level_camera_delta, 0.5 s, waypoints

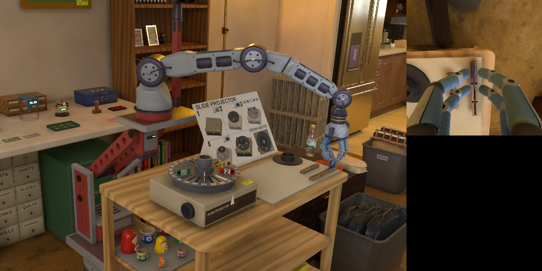R 559 631 1715, 0 100 -1, 71 0 -71, 13, tips 18 -15 147, 18 15 147, -18 16 147, -18 -15 147. Base. Camera 1542, 1 31 95, 100 -3 0

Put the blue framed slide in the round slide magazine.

R501515500500500500487t500510500i500489500m500489500r500509500 B500500500
